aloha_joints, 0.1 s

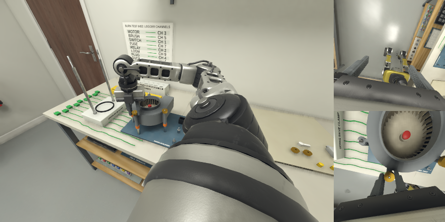R joints 51 79 -46 108 -95 98 88, 380 -406 155, 0 0 -100, -89 -46 0, 27. L joints 155 41 -110 105 -38 103 -119, 300 164 442, 0 0 -100, 0 -100 0, 110. Torso joints 405. Base. Head -66 38. Camera 75 -79 491, 32 -72 -61, -91 -41 0
[2.713, 0.710, -1.928, 1.833, -0.657, 1.789, -2.072, 1.00, 0.897, 1.374, -0.798, 1.880, -1.657, 1.713, 1.544, 0.24, 0.405, 0.000, 0.000, 0.000, -1.153, 0.662]

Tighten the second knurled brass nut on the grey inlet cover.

[2.716, 0.709, -1.926, 1.828, -0.654, 1.794, -2.073, 1.00, 0.935, 1.380, -0.833, 1.879, -1.646, 1.713, 2.050, 0.00, 0.404, 0.000, 0.000, 0.000, -1.152, 0.662]
